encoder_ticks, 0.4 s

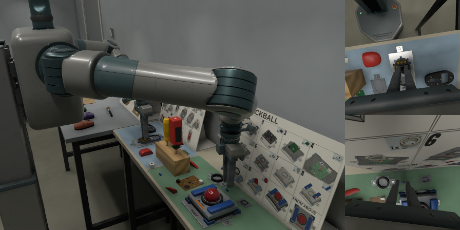R joints 88 49 -119 104 81 -61 71, 561 -312 38, 0 0 -100, -23 -97 0, 23. L joints 79 46 -111 125 -115 71 -95, 447 214 36, 1 0 -100, 0 100 0, 13. Torso joints 775. Base. Camera -13 -1050 656, 41 84 -36, 89 -45 -3
3052,2601,697,3230,2965,1353,2860,23,2943,2571,786,3470,742,2859,962,13,775,0,0,2048

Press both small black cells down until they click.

3052,2600,697,3227,2966,1353,2859,23,2927,2566,781,3455,727,2849,959,13,775,0,0,2048
